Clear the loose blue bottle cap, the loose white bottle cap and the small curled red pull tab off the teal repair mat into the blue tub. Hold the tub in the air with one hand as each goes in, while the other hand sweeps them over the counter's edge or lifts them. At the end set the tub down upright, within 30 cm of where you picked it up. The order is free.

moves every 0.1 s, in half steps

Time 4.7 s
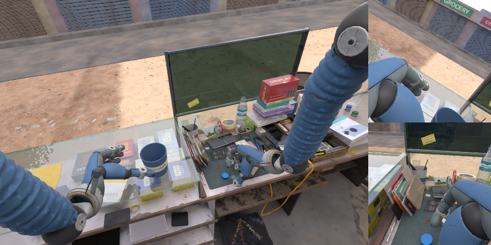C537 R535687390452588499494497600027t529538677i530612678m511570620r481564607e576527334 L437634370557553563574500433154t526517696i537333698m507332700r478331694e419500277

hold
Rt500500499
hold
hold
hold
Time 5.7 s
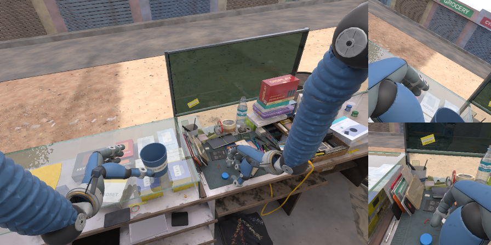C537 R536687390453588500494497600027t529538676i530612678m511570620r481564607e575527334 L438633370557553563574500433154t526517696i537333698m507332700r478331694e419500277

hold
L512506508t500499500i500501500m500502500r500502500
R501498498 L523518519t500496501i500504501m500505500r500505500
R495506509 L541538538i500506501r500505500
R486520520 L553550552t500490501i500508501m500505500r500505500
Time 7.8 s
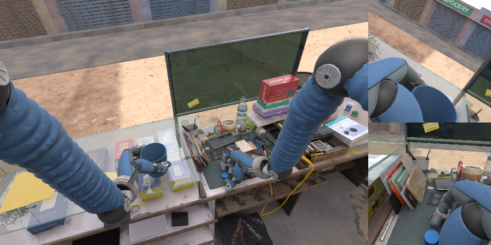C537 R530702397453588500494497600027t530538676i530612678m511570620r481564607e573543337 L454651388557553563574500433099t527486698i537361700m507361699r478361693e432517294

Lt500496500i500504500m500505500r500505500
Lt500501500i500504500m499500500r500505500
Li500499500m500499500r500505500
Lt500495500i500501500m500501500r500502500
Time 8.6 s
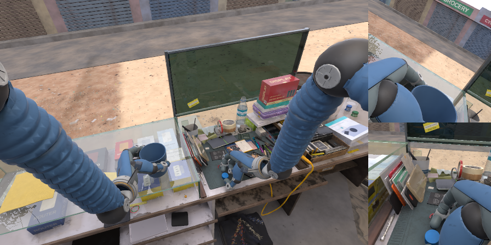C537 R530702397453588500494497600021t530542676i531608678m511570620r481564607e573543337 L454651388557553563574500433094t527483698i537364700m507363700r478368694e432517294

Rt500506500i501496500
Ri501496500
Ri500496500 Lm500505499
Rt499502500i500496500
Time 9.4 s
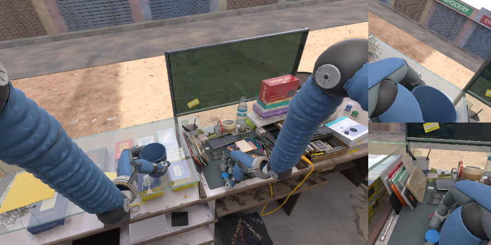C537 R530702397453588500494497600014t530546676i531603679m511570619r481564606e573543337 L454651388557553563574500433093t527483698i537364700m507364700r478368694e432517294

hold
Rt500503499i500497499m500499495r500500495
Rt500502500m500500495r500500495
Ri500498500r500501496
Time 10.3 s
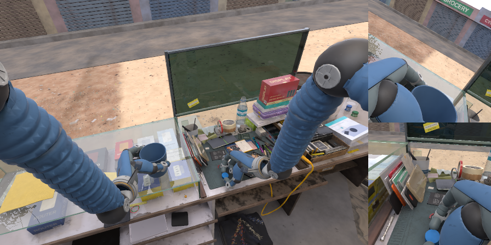C537 R530702397453588500494497600014t530547676i532601678m511571609r481566597e573543337 L454651388557553563574500433093t527483698i537364700m507364700r478368694e432517294

R501466508 L517470504499502502500
R500440516500500503500 L539456512498508506500
R500414521e519442496 L563452522495516512500
R502392523499500507500e539426497 L584454531494526519500
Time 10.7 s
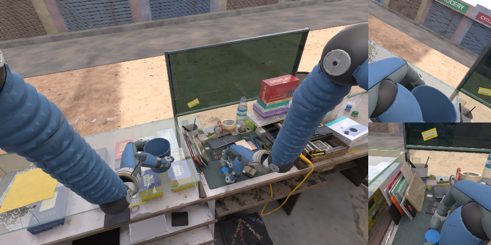C537 R530692400452588501495496600014t530547676i532601678m511571609r481566597e575536336 L460645390558556559571502429093t527483698i537364700m507364700r478368694e435512293

R502378523498498512500e558416497 L592462536492532525500
R502368520499498517500 L594470538491536529500
R499364517497498519500t500503499i500498500 L594476538490536531500e579476509
R494364513499498520500m500500499r500500499 L592480536491536529500e573484509
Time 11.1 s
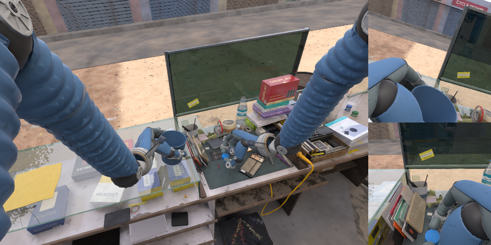C537 R529671403445584500495497600014t529547676i531601678m511571609r481566597e583520335 L476641397559568543554506416093t527483698i537364700m507364700r478368694e447504293

R489364509498498521500i500497499m500500498 L589484534492534528500
R484364507498498521500m500500497r500501498 L584490531495530525500
R473364504498496521500t501503499r500501498 L573494528495526522500
R459368502498496521500m500500498e574450484 L560500522497518516500
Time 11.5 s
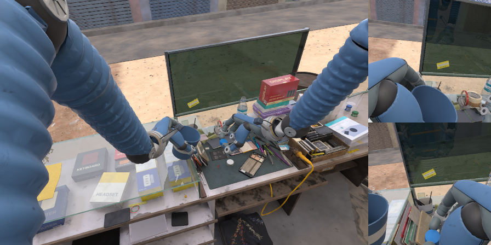C537 R526649405436577499495497600013t529547676i532601678m511571606r481567595e596506331 L489641402556578529536508407093t527483698i537364700m507364700r478368694e457502294

R445374500499496520500 L544502516498512512500
R426388498499498520500 L526502506
R412404496499498517500 L510500501502502504500
R400434494500498513500 L500498497
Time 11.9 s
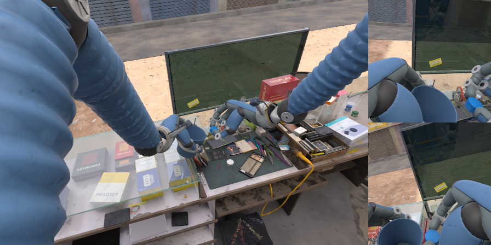C537 R514631405429570498495498600013t530547675i532601678m511571606r481567594e601497327 L494642403554580526532509406093t527483698i537364700m507364700r478368694e461503295

R399458496
R409488493
R424508494500500503500e438534511 L500498497501500498500
R447520495e449538514
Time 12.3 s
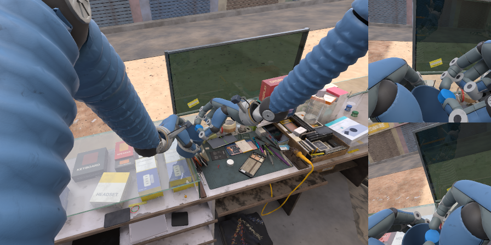C537 R499629404428569497494498600013t530547675i532601678m511571606r481567594e593497325 L493642403554580526532509406093t527483698i537364700m507364700r478368694e462503295

R467522496e463538516
R484514497 L503496497t499488500r500502500
Ri500497500
Rt500502500i500498500m500500502r500500501
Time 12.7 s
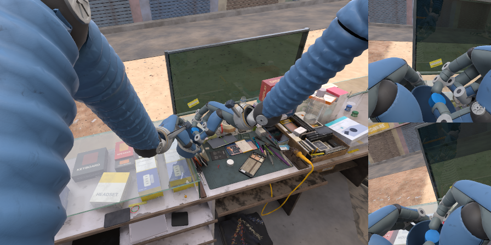C537 R496632404427568497494498600013t530547675i531601679m511571606r481567594e588500326 L494642403554580526532509406094t526483698i537364700m507364700r478368694e461503296

R501498496m500500503r500499502
hold
Rm500500502r500499502
hold
hold
R500496497
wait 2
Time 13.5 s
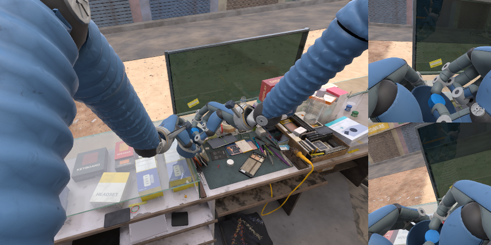C537 R496632404427568498495498600013t530547676i531601679m511571609r481566597e588500326 L494642403554580526532509406094t526483698i537364700m507364700r478368694e461503296

R501494496t500501500i500499500
Rt500499500i500499500
R501492496t500498500i500502500
R503492497t500497500i500503500
R513486498t500496500i499504500
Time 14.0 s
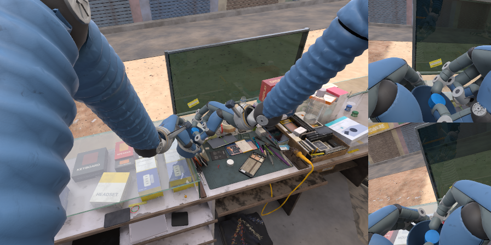C537 R496631404427568498495498600016t529545676i531603679m511571609r481566597e588500326 L494642403554580526532509406094t526483698i537364700m507364700r478368694e461503296

R530484499t500493500i499508500m500500503r500499502
R561492502i499508499m500499506r500499506
R588506504500502500500m500499508r500499507
R605532505497512495500m500500506r500500506e534514516
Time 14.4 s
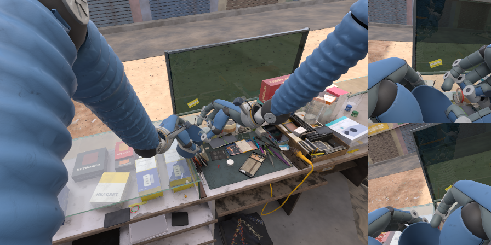C537 R504630404427569498495497600027t529538676i530612678m511570615r482565603e594498326 L493642403554580526532509406094t526483698i537364700m507364700r478368694e461503296

R606554508496522489500m500500504
R594572506494532482500r500500502
R580582507494538479500i500499500
R566588506494540476500m500500501
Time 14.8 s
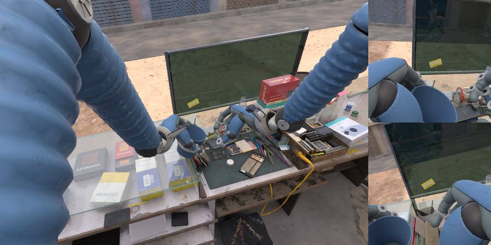C537 R521641407433574507510500599027t529538676i530612678m511570619r482565606e589499325 L494642403554580526532509406094t526483698i537364700m507364700r478368694e461503296

R557592507494542476500
R550596506495542475500e367564484
R545600506495542475500e386574490 L500496497
R539606507494542474500e397586494
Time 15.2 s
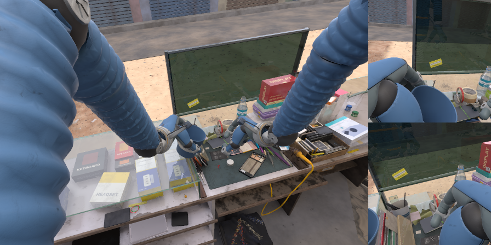C537 R531658410445582518533501594027t529538676i530611678m511570620r482565606e570507323 L494642403554580526532509406094t526483698i537364700m507364700r478368694e461503296

R535610506495542475500e402596495
R527614502494540476500e408608498
R521614500495536478500e421612501
R514606496496528483500e454606514
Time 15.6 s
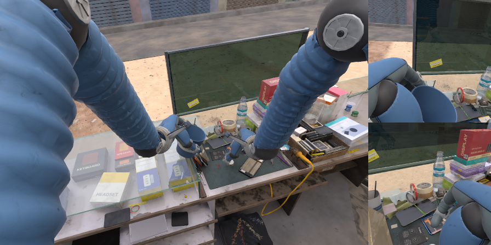C537 R538677412461588526553499585027t529538676i530611678m511570620r482565606e558521323 L493642403554580527532509406094t526483698i537364700m507364700r478368694e461503295

R508592494499518489500e490596528 L503496497500502500500
R506570492e513576532
R505550494e520560530
R504528495e514542520
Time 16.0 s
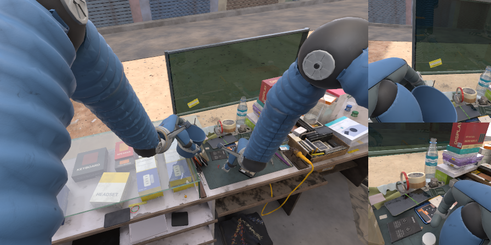C537 R539691412467590528560497580027t529538676i530611678m511570620r482565606e558532327 L493642403554580526532509406094t526483698i537364700m507364700r478368694e461503295

R503512497500500500500e510528513
Re505516507
hold
hold
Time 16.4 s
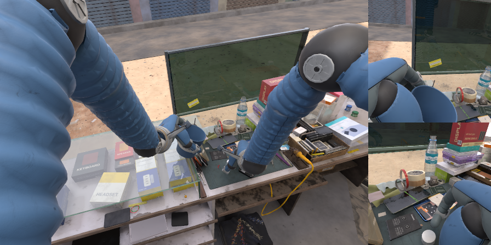C537 R540693411467590528560497580027t529538676i530611678m511570620r482565606e559534328 L494642403554580526532509406094t526483698i537364700m507364700r478368694e461503295

R504506511e518524515
R506518524498500499500e536538528
R508532531e550554537
R508540528e553560537
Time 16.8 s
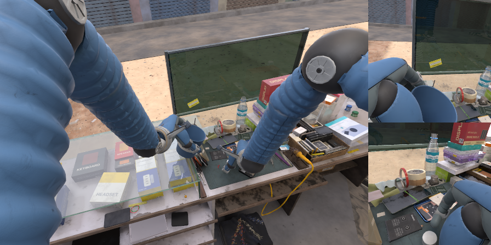C537 R540695415468591527560497580027t529538676i530611678m511570620r482565606e563537332 L493642403554580526532509406094t526483698i537364700m507364700r478368694e461503295

R507540516e541560529
R505530510502502501500e521552518
R502516501e509538511
hold
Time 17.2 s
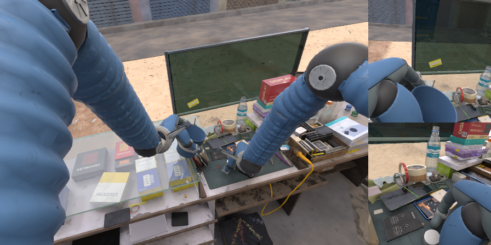C537 R541702417468591527560497580027t529538676i530611678m511570620r482565606e568544335 L494642403554580526532509406094t526483698i537364700m507364700r478368694e461503295

hold
R503498497
hold
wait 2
Rt500504500i501496500
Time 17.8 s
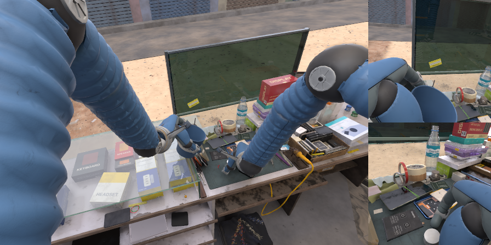C537 R541702417468591528560497580027t530538676i530611678m511570620r482565606e569544335 L494642403554580526532509406094t526483698i537364700m507364700r478368694e461503296

Ri501495500
Rt500504500i501495500
Rt499506500i500495500
Rt499506500i500495500
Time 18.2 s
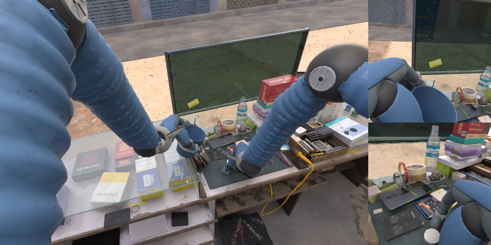C537 R541702417468591527560497580019t530543676i531606678m511570620r482565606e569544335 L494642403554580526532509406094t526483698i537364700m507364700r478368694e461503296

Rt500505500i500495500
Rt500498500i500499500
Rt500500499i500498499m500500498r500500498
R501494498t500501499m500499495r500500495
R501480498t501504499i501497499m500499495
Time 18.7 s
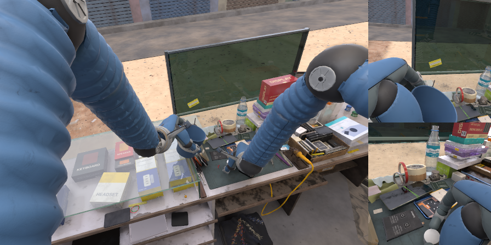C537 R541702417468591527560497580016t529545676i531603678m511569617r482565604e569544335 L494642403554580526532509406094t526483698i537364700m507364700r478368694e461503296

R500462497500498500500m500500495r500500495
R500432494502496501500t500502500m500500495r500500495
R499408492502490504500r500501496
R499386489502482510500m500501497
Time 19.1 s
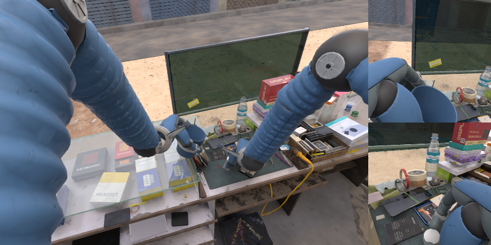C537 R541693417467590528559497581015t529545676i532603678m511569611r482565598e570536335 L494642403554580526532509406094t526483698i537364700m507364700r478368694e461503296

R498372487504474514500r500501500
R493364484503468518500
R484362481503462521500t501503499m500500499r500501499
R476362479503460524500i500497499m500500498
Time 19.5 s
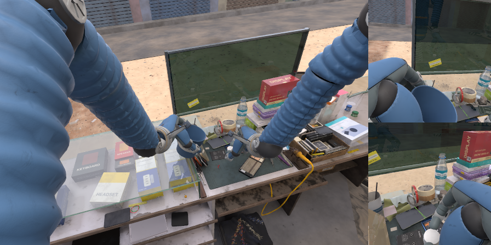C537 R539672414456587524545498589015t529545676i532603678m511570609r482566597e587518335 L494642403554580526531509406094t526483698i537364700m507364700r478368694e460503296

R468364479505456525500r500501498
R458366478505456525500t500503499m500501498r500500498
R448370477505456525500m500501498r500500498
R436374477506458526500
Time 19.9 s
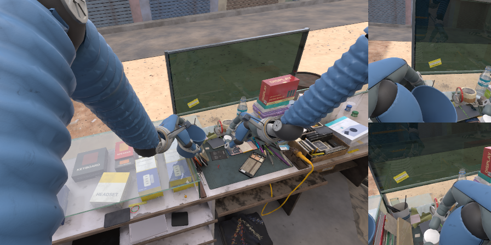C537 R532650410441580514523500597016t530546676i531602678m511571607r482567595e611507334 L494642403554580526532509406094t526483698i537364700m507364700r478368694e460503296

R426382479506458526500
R412396480506462524500
R399410483505466522500
R391434484504474517500
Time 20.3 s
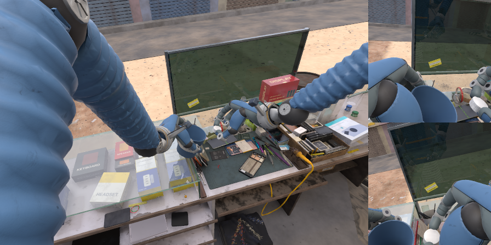C537 R518633407431572502501498600016t529546676i531602678m511571606r482567594e628507333 L494642403554580526532509406094t526483698i537364700m507364700r478368694e461503296

R391458486502482513500
R401486487 L498496496
R418506488
R440518491
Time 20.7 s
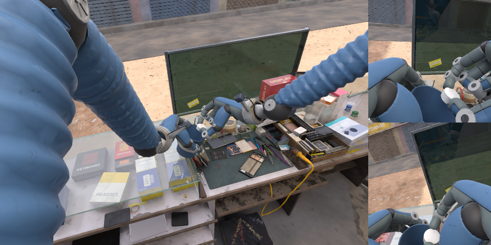C537 R501628404428569497493498600016t530546676i531602678m511571606r482567594e622510335 L494642403554580526532509406094t526483698i537364700m507364700r478368694e461503296

R461522493
R480516496
hold
hold
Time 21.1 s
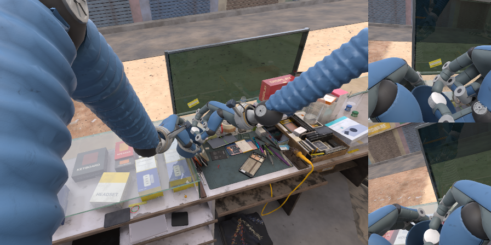C537 R497632404427568497494498600016t529546676i531602678m511571606r482567594e618513337 L494642403554580526532509406094t526483698i537364700m507364700r478368694e461503296

Rt500502500m500500501r500500501 Lt500488499m501504500
Rm500499502r500500502
Rm500499503
Rt500501500i500499500m500500501
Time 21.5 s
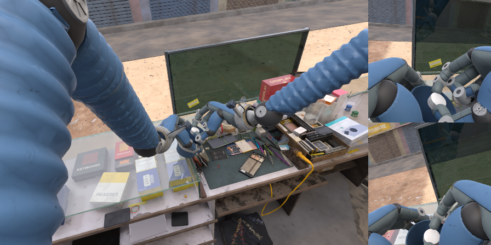C537 R496632404427568497494497600015t529545676i531602678m511570608r482567596e618513337 L494642403554580526532509406093t526483698i537364700m508364700r478368694e461503295

Rt500500499i500501500m500501498r500500499
R500494497t500499500i500502500
R500492497t500497500i500503500
R505488497t500496500i499504499r500500499
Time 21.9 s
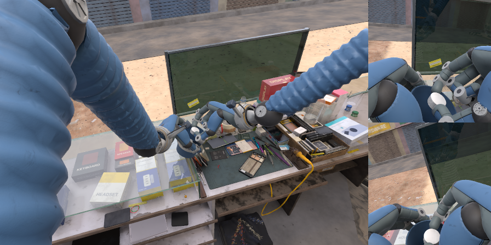C537 R496631404427568497494497600018t529544676i531605678m511571606r482567595e618513337 L494642403554580526532509406093t526483698i537364700m508364700r478368694e461503295

R518484497t500493500i499507500m500499503r500499502
R545490499501500498500t500496500m500499508r500498507
R577506502501498496500m500500509r500499508
R594532506505494488500m500500509r500499508
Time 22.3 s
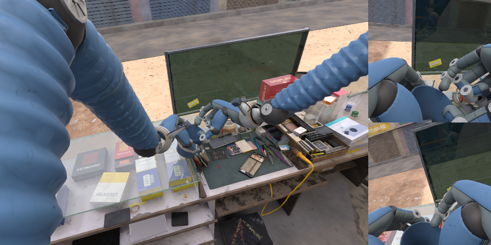C537 R502630404427569498494497600027t529538676i530611678m511570613r482565601e623512336 L494642403554580526532509406093t526483698i537364700m508364700r478368694e461503296

R594560509507486477500
R579580512509480468500m500500504r500499503
R561590512511476462500
R543592511512476461500m500500501r500500501
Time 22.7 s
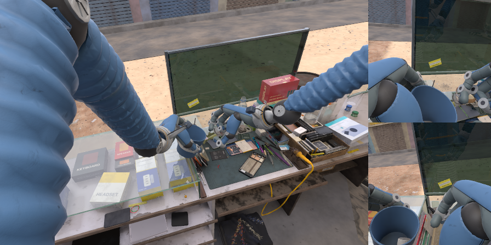C537 R517643407439579494483494598027t529538676i530611678m511570619r482564606e628515337 L494642403554580526532509406093t526483698i537364700m508364700r478368694e461503296

R533592507514476459500
R525590508514476459500
R519594506514476459500
R513596506514478459500
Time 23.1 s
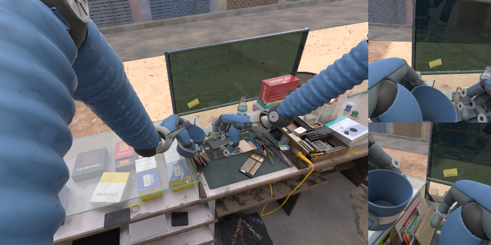C537 R524660408459591493467492594027t529538676i530612678m511570620r482564606e618519339 L494642403554580526532509406093t526483698i537364700m508364700r478368694e461503295

R509598505516478459500
R505604504516478459500
R502608501515478460500
R500608500514480465500
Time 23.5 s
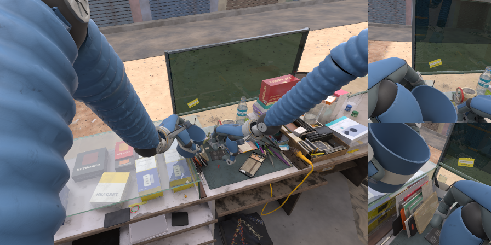C537 R526678410481598496452495588027t529538676i530612678m511570620r482564606e599525340 L494642403554580526532509406093t526483698i537364700m508364700r478368694e461503296

R498600499512486473500
R498582499510492482500
R500562497
R500538497
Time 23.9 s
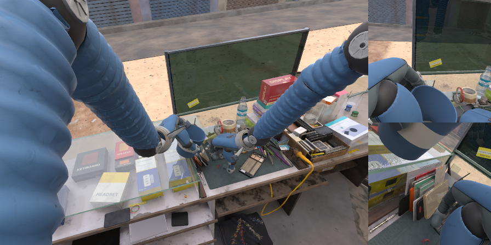C537 R527694410493600499446497584027t529538676i530612678m511570620r482564606e586535340 L493642403554580526532509406093t526483698i537364700m508364700r478368694e461503295

R500518497
Lt501489500m500505500
hold
hold
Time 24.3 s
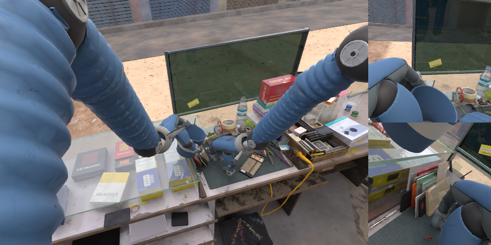C537 R527697410494600500446496584027t529538676i530612678m511570620r482564606e584537340 L494642403554580526532509406093t527483698i537364700m507364700r478368694e461503295

R500496497500500500500t500503500i500496500
R499498502t500511500i501489500
R497500503
R496502507t500506500i500495500
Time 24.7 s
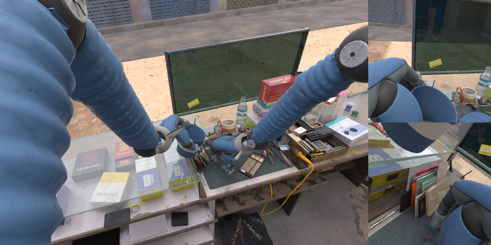C537 R527697411494600500446496584014t529547676i531603679m511570619r482564606e584537340 L494642403554580526532509406093t527483698i537364700m507364700r478368694e461503295

R496504507i500498500
R496504507
R496506505t500501500
R496506505t500499499i500497499m500500499
